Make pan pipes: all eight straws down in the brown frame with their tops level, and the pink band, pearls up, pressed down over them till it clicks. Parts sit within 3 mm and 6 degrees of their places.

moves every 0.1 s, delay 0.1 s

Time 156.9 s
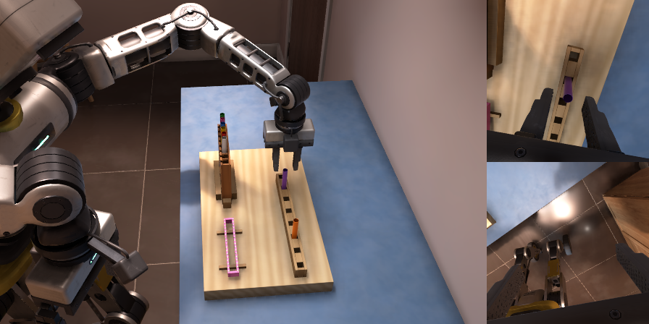C541 R457644339500600500473500404110e388596320 L531711477499600500600501508036e475637520

L500517500e502506498
L500507500e501502499
L500502500
hold
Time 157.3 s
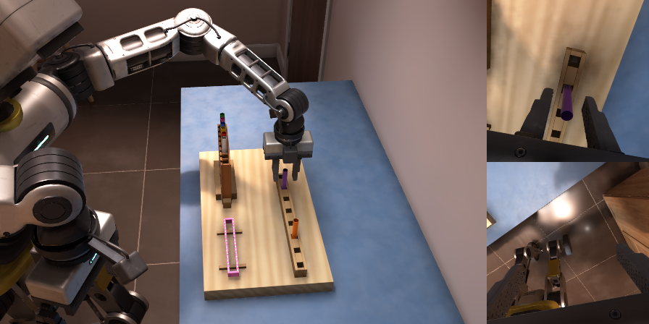C541 R457644339500600500473500404110e388596320 L531717477500600500600500508036e476640519

hold
L500500500500500500474
hold
hold
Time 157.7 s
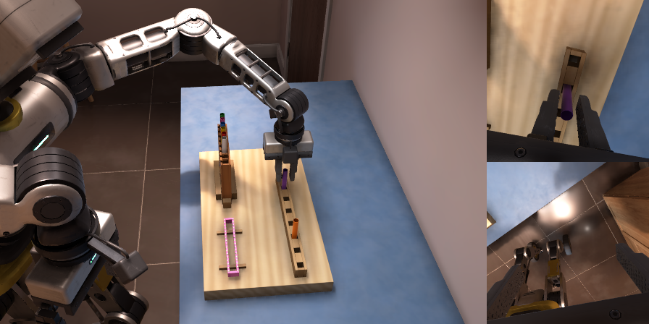C541 R457644339500600500473500404110e388596320 L531717477500600500600500508011e476639519

hold
L500497500
L500488500
L500477500
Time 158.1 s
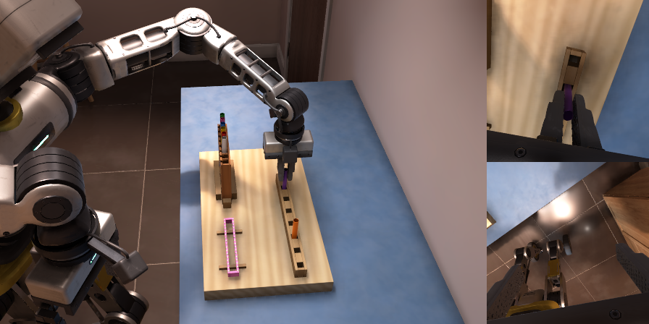C541 R457644339500600500473500404110e388596320 L531716477500600500600500508010e476639519

L500464500
L499469500
hold
L500499500
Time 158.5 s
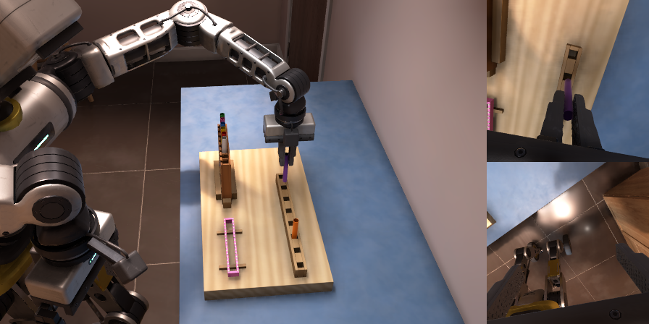C541 R457644339500600500473500404110e388596320 L531704477500600500600500508010e475635520

hold
hold
L499492500
L497482500
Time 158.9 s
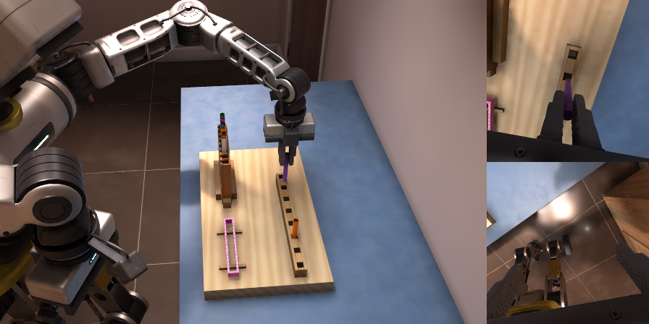C541 R457644339500600500473500404110e388596320 L531704477500600500600500508010e475635520

L488471499
L477465499
L468464500
L462467501
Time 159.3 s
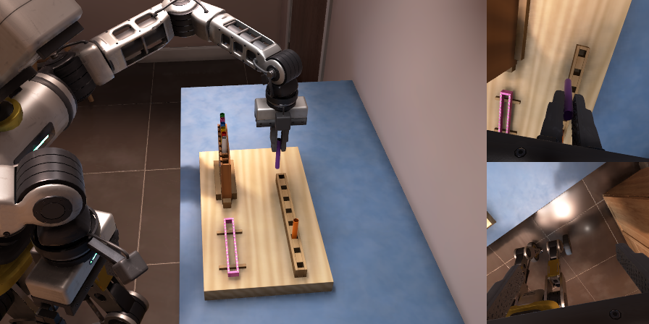C541 R457644339500600500473500404110e388596320 L524691477500600500600500508010e471631524

L458472501
L456476501
L457484501e480498518
L460493500
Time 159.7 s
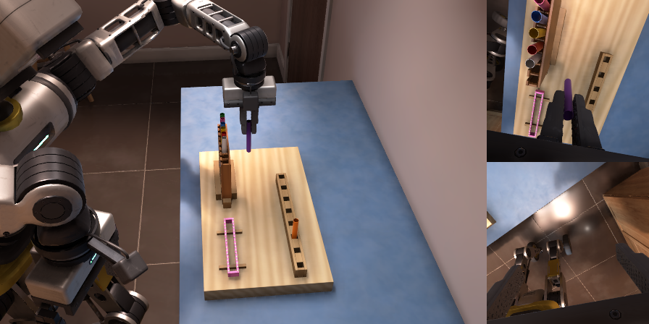C541 R457644339500600500473500404110e388596320 L506680478501600500600499508010e462629533

L469500499
L481504499
L491503500
hold
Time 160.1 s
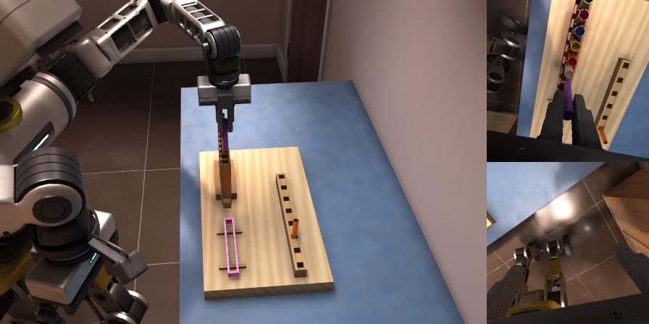C541 R457644339500600500473500404110e388596320 L495679478500600500600500508010e457630539

hold
hold
L500508499
L500516499
L501527500
